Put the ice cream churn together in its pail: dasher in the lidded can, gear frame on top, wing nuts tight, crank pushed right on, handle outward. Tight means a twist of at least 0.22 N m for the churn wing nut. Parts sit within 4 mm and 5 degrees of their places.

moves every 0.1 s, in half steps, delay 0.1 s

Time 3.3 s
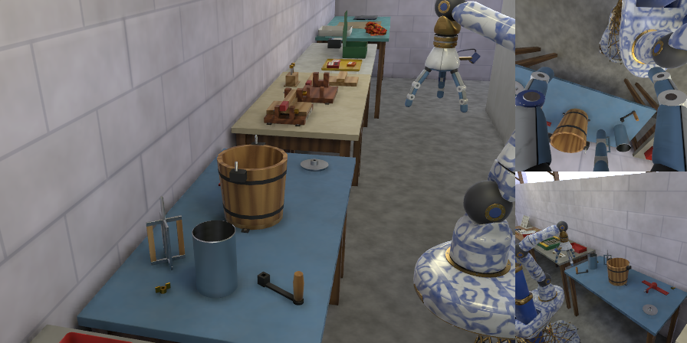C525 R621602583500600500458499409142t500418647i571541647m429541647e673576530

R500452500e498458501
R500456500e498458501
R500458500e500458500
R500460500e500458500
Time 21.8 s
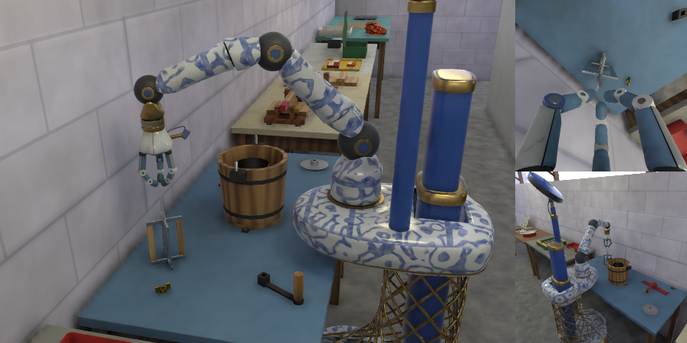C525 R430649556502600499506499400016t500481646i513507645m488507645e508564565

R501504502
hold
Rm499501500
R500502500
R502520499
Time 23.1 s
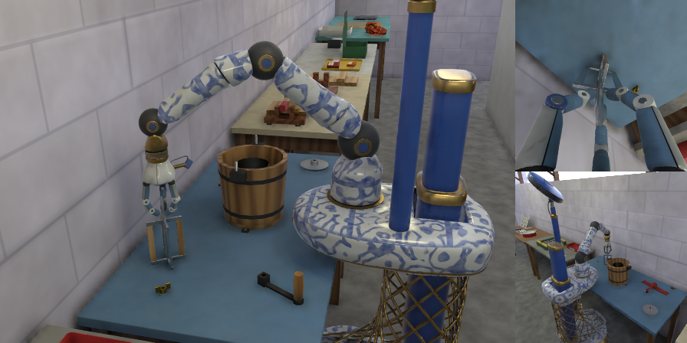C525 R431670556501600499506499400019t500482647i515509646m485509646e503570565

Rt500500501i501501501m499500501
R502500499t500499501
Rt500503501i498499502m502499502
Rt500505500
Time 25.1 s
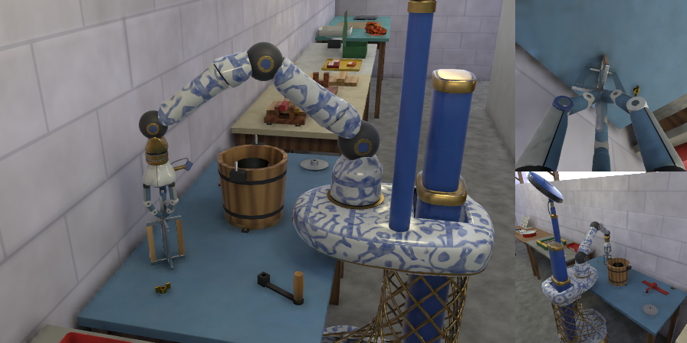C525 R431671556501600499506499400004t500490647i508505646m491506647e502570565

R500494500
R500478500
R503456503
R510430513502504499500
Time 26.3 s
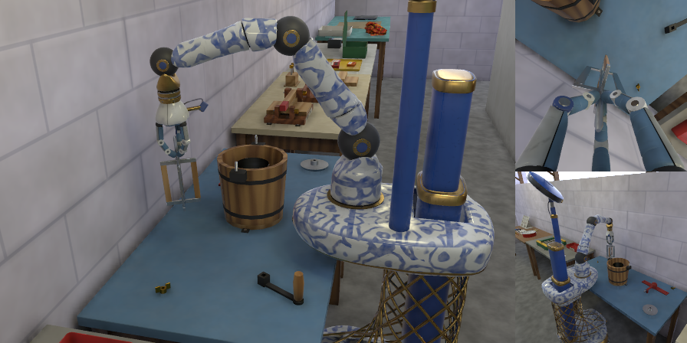C525 R441633573504600505486506401004t500489647i507505646m491506647e519555569

R541422563508524493500
R546426566506524493500
R549430569506524493500
R556436570507524491500
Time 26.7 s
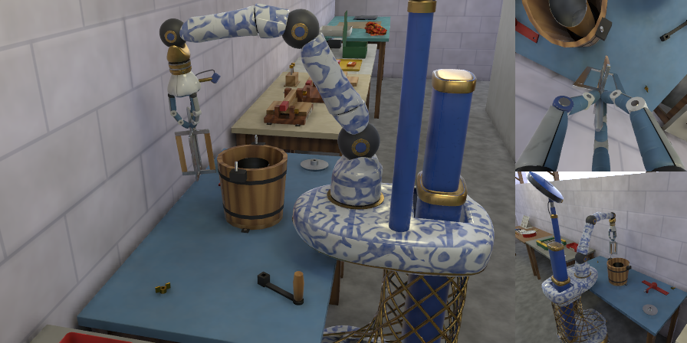C525 R450617586510599508469511405004t500489647i507505646m491505647e525551572

R561444571505524491500
R566456573505524491500
R572468572505522491500
R578486570505522491500
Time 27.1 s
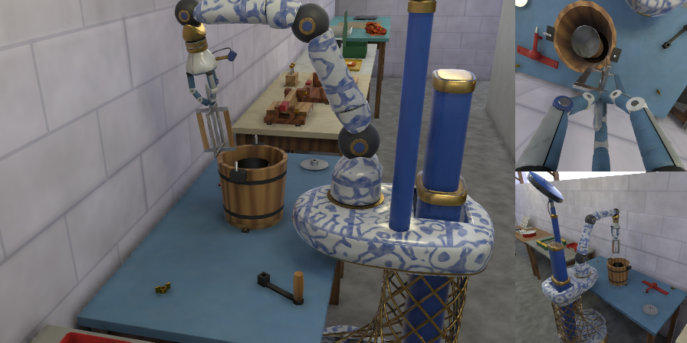C525 R463605602516598509454516413004t500489647i507505646m491505647e532549575

R581502569504520494500
R578524566504518494500
R570542556503516492500
R545558538502512495500
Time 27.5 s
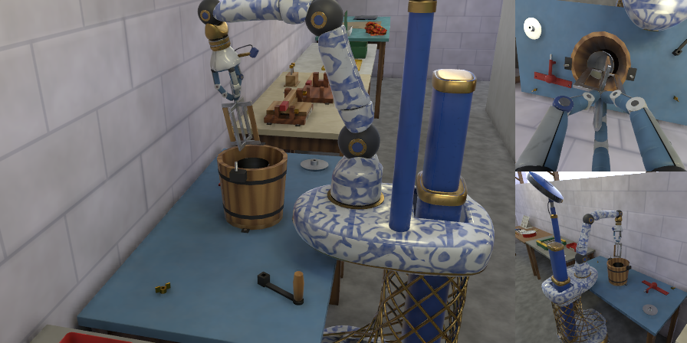C525 R480605616522597509442520421004t500489647i507505646m491505647e541545576

R523564519503508497500
R509550505501506497500
R503530501
R500514500i482488487
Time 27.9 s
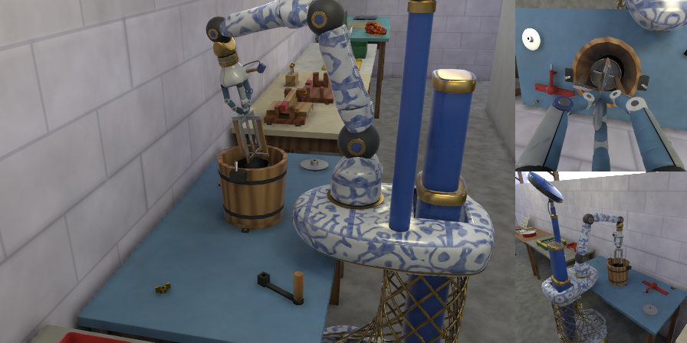C525 R487619622526596508437523426004t500489647i507505646m491505647e542545577

hold
hold
hold
R498512501
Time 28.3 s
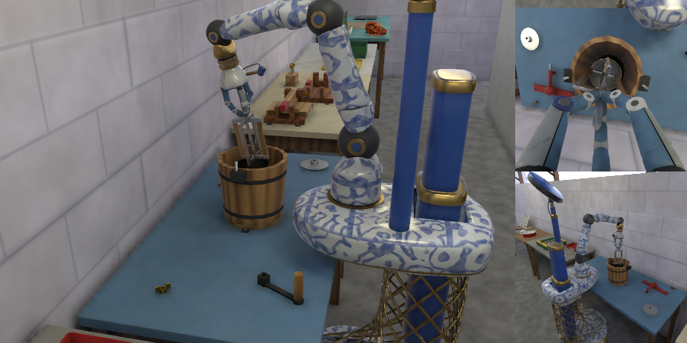C525 R487620622526596508437523426004t500489647i507504646m491505647e541545577

R494524502
R482520499500500504500
R477508492497500510500
R493500494494500522500
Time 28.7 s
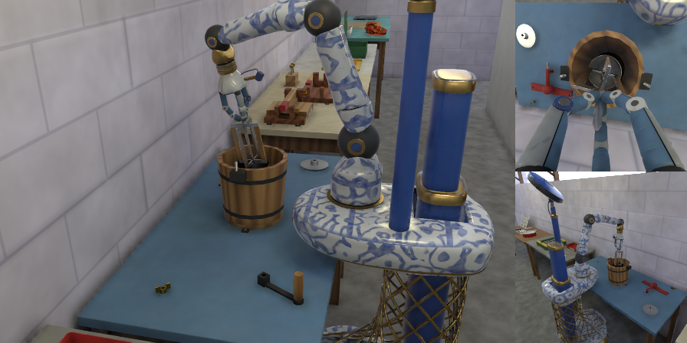C525 R485624622525597508437522426004t500489647i507504646m491505647e540546578

R516502502491500532500
R531508507492500533500
R535518507492500529500
R531528507494500517500
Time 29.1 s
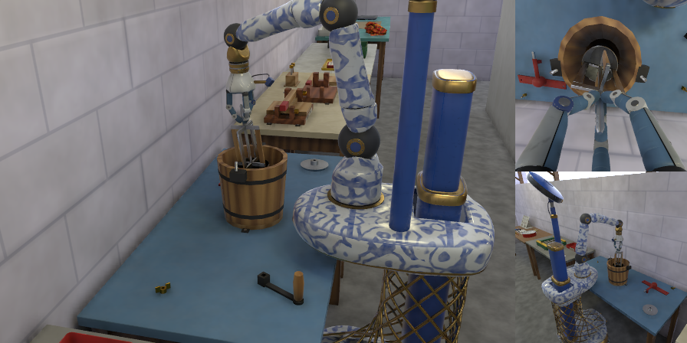C525 R487625622505600503434506425004t500489647i507504646m491505647e550543576

R524538506499500507500
R517556504
R514572503
R509582501
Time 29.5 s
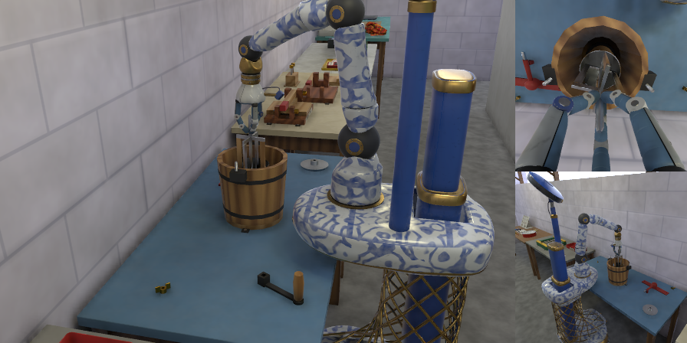C525 R492634623497600501433499425004t500489647i507504646m491505647e554542575

R503586501
R500584500
R502578499
R502560499e463512510
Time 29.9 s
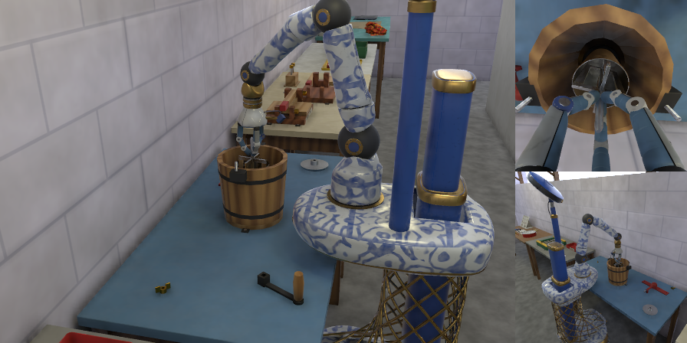C525 R493655623497600501433499426004t500489647i507504646m491505647e546544579

R502540499
R499526498
R502520499
R500510500
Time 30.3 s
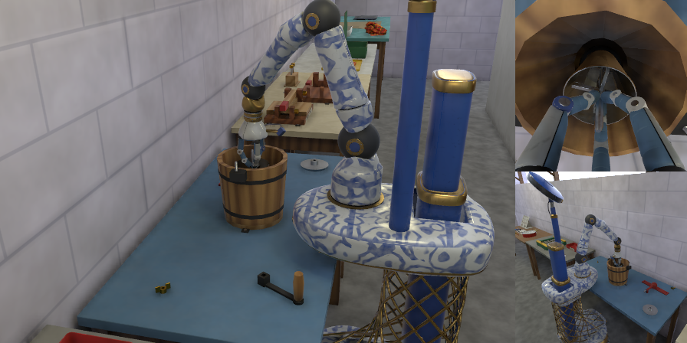C525 R493664623497600501433499426004t500489647i507504646m491505647e540546581

hold
R500500500t499518489i482489487m521484483
hold
Rt499514492i486492491m517488488
Rt500505498i495497498m506496497
Rt500499500i501500500m499500500
Rt500499500i501500500m499500500
R500502500t500498500i502501500m499501500
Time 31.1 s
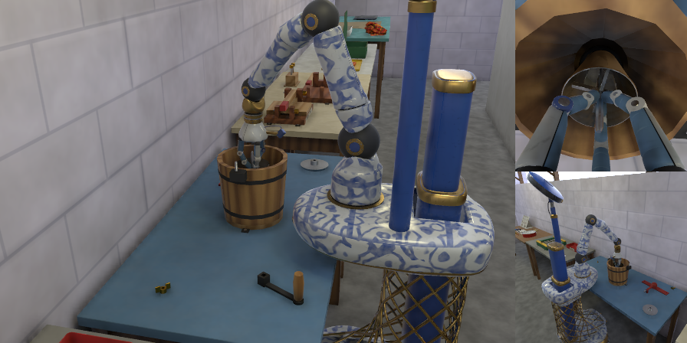C525 R493665623497600501433499426007t500488647i508505647m489506647e539547582

Rt500498499m499501499
Rt500495499i506503499m496503499
Rt500495500i506503500m495503500
Rt500497500m496502500
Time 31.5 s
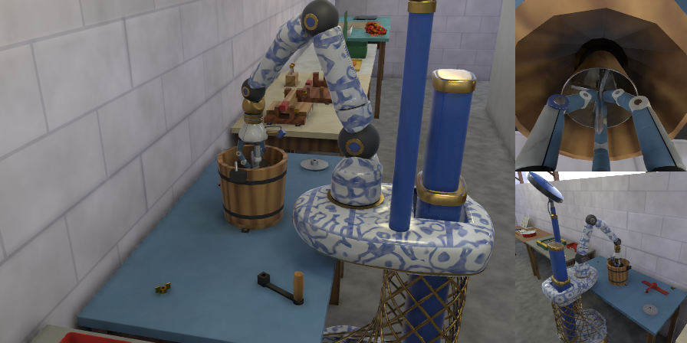C525 R493665623497600501433499426011t500485646i510506646m488507647e539547582

Rm499501500
R500496500
R500486500
R500470500
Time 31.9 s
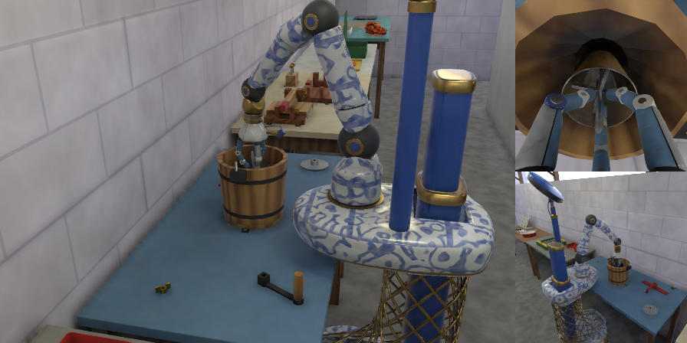C525 R493665623497600501433499426019t500482646i515509646m484509647e539547582

R500446500
R500426500
R500416500
R500418500
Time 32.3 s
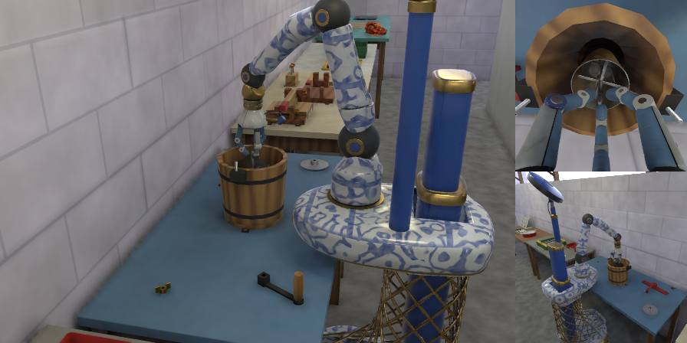C525 R493654623497600501433499426019t500482646i515509646m484510647e546544579

R500430500
R500448500
R498472501
R498490501
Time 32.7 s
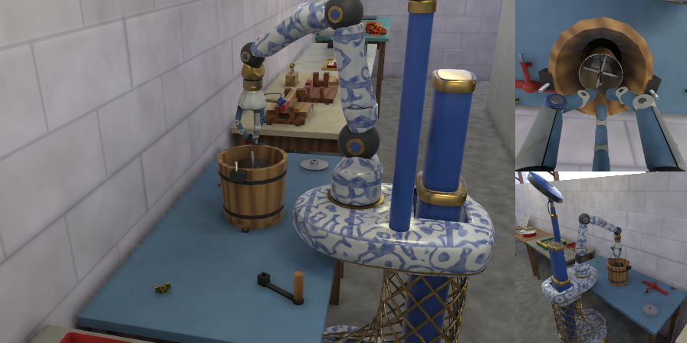C525 R493638623497600501433499426019t500482646i515509647m484510647e553543576

hold
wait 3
R500502500
hold
hold
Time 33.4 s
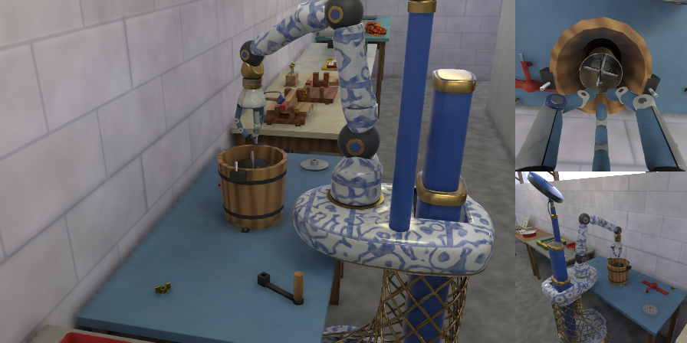C525 R493638623497600501433499425019t500482646i515509647m484510647e553543576

hold
B500498500
B501492500
B502483500
B503473500
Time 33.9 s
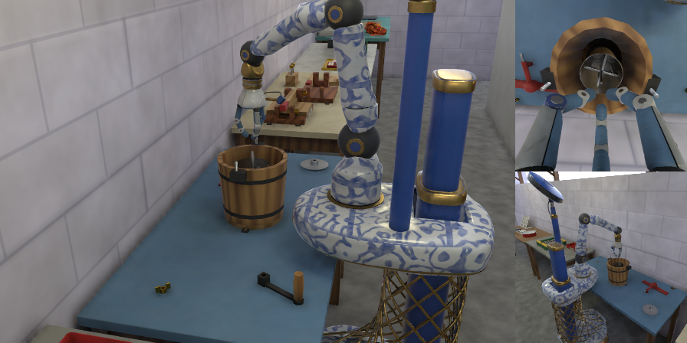C525 R493638624497600501433499425019t500482646i515509647m484510647e553543577

B504465500
B505458500
B505452500
B506447501
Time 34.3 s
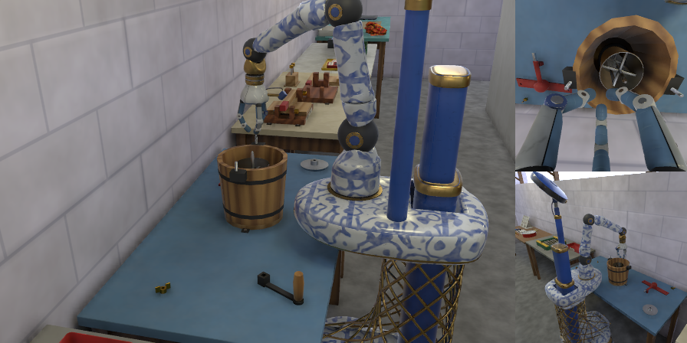C525 R495638638497600501433499425019t500482646i515509647m484510647e555543591

B506444501
B507442500
B507441500
B506442500
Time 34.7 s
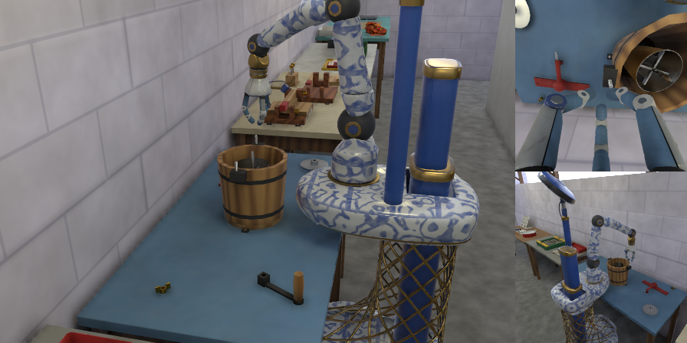C525 R498638659497600501433499425019t500482646i515509647m484510647e559543615

B506445500
B506449500
B505454500
B504460500
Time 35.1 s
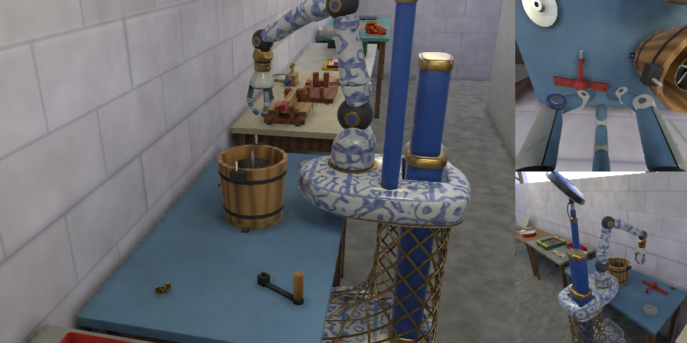C525 R502638686497600501433499425019t500482646i515509647m484510647e562543639

B504467500
B503476501
B502485500
hold
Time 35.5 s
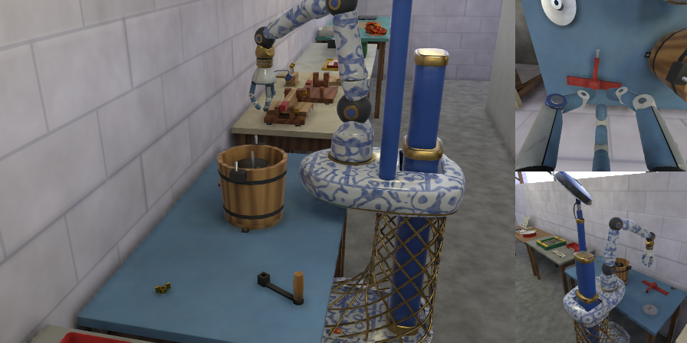C525 R504638701497600501434499425019t500482646i515509647m484510647e564543653

hold
hold
hold
hold
